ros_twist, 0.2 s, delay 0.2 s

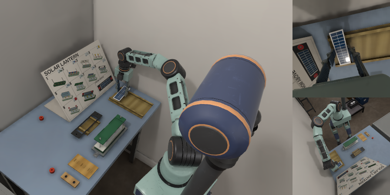R 624 -262 35, 0 0 -100, -96 -29 1, 47. Base. Camera -92 490 1025, 41 -59 -70, -72 -68 15

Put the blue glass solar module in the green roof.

twist: {linear: {x: 0.000, y: 0.001, z: 0.017}, angular: {x: 0.00, y: 0.00, z: 0.00}}
gripper: {position: 0.041}
cmd_vel: {linear: {x: 0.000, y: 0.000}, angular: {z: 0.00}}
